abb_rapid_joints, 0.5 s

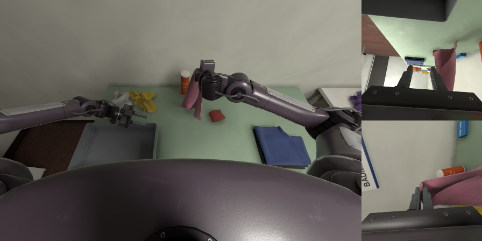R joints 57 47 -69 122 -22 -73 7, 585 -97 476, 91 1 -41, -41 0 -91, 4. L joints 80 66 -122 94 -20 42 36, 433 204 259, 0 -82 -57, 100 0 0, 40. Torso joints 943. Base. Head 0 62. Camera 121 1 855, 47 0 -88, 0 -100 0
T_ROB_R: MoveAbsJ [56.6,46.6,-69.1,121.7,-21.9,-73.3,6.6], vmax, fine, tool0;
T_ROB_R: g_MoveTo 4.3;
T_ROB_L: MoveAbsJ [80.3,66.3,-121.6,93.6,-20.0,42.0,36.3], vmax, fine, tool0;
T_ROB_L: g_MoveTo 39.8;
Set_torso [943.0];
Set_base [0.0,0.0,0.0];
Set_head [0.0,62.0];

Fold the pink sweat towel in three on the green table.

T_ROB_R: MoveAbsJ [57.0,46.9,-69.9,121.9,-19.7,-73.2,5.1], vmax, fine, tool0;
T_ROB_R: g_MoveTo 0.0;
